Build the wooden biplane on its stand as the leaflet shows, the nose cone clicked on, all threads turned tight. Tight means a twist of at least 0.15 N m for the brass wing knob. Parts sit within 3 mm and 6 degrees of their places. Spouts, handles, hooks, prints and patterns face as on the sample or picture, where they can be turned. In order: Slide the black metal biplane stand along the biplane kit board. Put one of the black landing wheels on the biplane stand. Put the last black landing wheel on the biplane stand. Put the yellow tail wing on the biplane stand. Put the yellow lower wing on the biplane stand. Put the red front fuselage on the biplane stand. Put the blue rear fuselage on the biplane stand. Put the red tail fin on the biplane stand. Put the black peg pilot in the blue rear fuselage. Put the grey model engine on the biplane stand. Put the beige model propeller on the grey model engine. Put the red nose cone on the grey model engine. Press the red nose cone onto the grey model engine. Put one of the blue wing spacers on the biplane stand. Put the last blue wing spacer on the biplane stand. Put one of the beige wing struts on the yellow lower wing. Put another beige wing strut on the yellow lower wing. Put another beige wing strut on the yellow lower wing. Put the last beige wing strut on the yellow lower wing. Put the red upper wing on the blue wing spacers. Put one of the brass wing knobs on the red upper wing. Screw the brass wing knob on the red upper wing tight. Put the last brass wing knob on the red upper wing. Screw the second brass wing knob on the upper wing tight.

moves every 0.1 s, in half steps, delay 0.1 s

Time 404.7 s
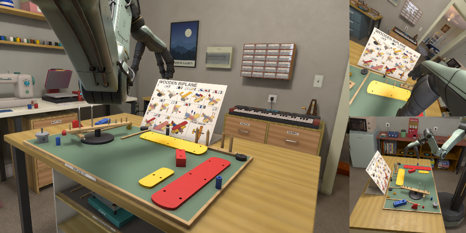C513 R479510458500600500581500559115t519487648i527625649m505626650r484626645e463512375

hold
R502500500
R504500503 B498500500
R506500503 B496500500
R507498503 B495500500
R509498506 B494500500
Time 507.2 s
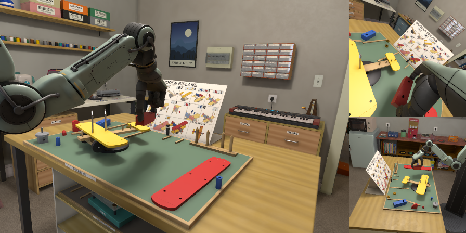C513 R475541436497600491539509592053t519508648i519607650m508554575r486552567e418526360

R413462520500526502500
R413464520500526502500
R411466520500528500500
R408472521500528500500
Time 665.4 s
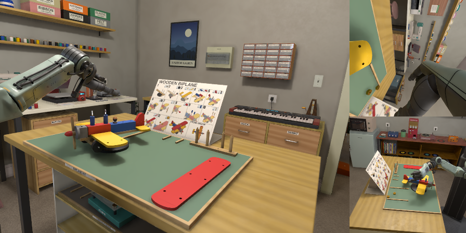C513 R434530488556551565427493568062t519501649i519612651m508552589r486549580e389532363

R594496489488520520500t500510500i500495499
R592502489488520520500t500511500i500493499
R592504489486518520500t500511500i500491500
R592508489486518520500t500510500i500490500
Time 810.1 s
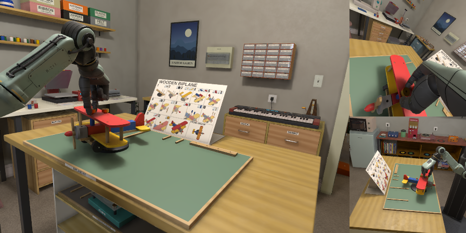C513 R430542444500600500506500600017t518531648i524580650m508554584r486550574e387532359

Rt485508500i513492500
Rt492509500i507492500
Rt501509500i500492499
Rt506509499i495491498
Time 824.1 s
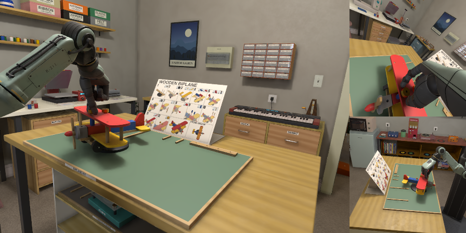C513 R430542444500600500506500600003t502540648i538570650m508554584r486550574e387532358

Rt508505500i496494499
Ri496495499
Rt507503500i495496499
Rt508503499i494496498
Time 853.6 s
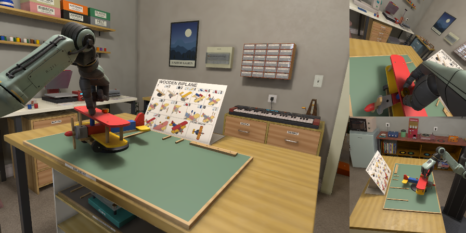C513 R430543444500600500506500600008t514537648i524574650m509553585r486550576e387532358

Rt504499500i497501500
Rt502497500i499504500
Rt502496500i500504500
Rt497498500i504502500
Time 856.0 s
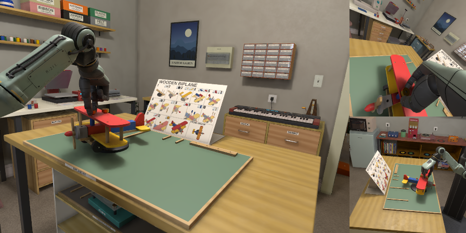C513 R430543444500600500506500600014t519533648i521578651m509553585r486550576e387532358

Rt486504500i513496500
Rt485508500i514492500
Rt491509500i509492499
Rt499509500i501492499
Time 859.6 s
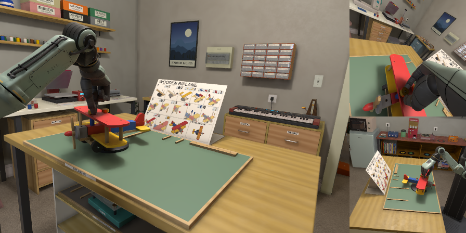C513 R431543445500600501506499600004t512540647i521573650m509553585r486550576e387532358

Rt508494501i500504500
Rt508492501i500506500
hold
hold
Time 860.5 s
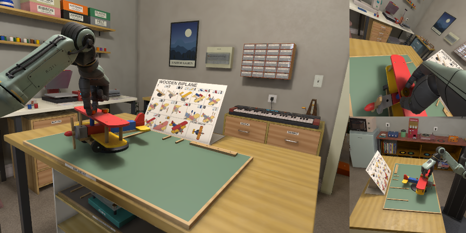C513 R430543444500600500506500600016t520531648i521579650m508553585r486549576e387532358

Rt500499501i499503500m500499504
R500492500t500495500i499506500m500500502
R500480500t500492500i499508500m500500501
R500466500t500490500i499510500
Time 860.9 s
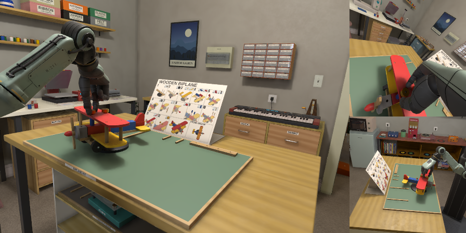C513 R430541444500600500506500600023t519527649i520586650m508552589r486549580e388532359

R500454500t500492500i500508500
R500458500i500505500
R500470500
R500484500
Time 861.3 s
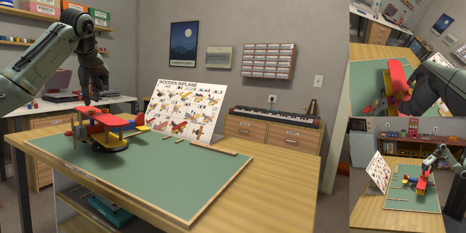C513 R430532444500600501506499600034t519519649i520593650m508552589r486549580e392532364

hold
hold
hold
hold
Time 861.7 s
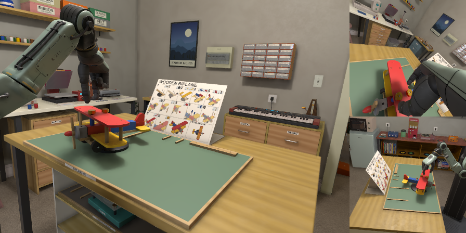C513 R430531444500600500506500600035t519519649i520594650m508552589r486549580e392532364

hold
hold
hold
hold
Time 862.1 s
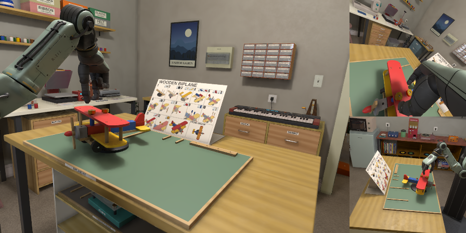C513 R430532444500600500506500600035t519519649i520594650m508552589r486549580e392532365

hold
hold
hold
hold
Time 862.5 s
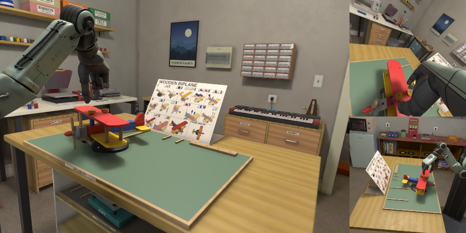C513 R430532444500600500506500600035t519519649i520594650m508552589r486549580e392532365

done
